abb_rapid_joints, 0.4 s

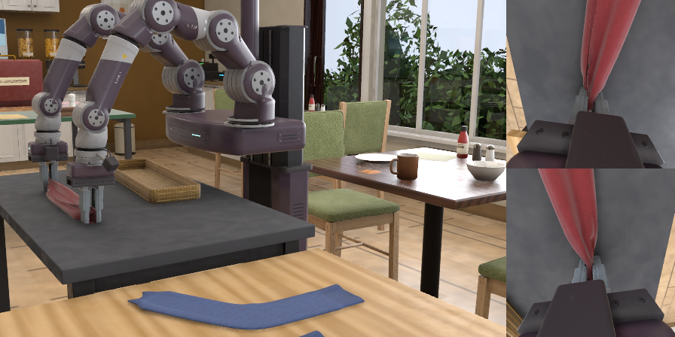R joints -4 40 25 87 -1 26 -84, 486 -162 15, 3 -1 -100, 100 -1 3, 13. L joints 3 39 26 86 0 26 -93, 488 208 15, 4 0 -100, -100 1 -4, 16. Torso joints 731. Base. Camera 898 1531 372, -53 -83 -18, -85 53 0
T_ROB_R: MoveAbsJ [-3.8,40.1,24.5,87.5,-1.0,26.1,-84.5], vmax, fine, tool0;
T_ROB_R: g_MoveTo 12.7;
T_ROB_L: MoveAbsJ [2.6,39.2,26.3,86.4,0.1,25.5,-93.0], vmax, fine, tool0;
T_ROB_L: g_MoveTo 15.6;
Set_torso [731.3];
Set_base [0.0,0.0,0.0];

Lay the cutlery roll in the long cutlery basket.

T_ROB_R: MoveAbsJ [-3.5,40.4,24.3,87.0,-0.8,26.6,-84.9], vmax, fine, tool0;
T_ROB_R: g_MoveTo 6.7;
T_ROB_L: MoveAbsJ [2.7,39.3,26.1,86.2,0.2,25.9,-93.2], vmax, fine, tool0;
T_ROB_L: g_MoveTo 4.9;
Set_base [0.1,-0.1,0.0];
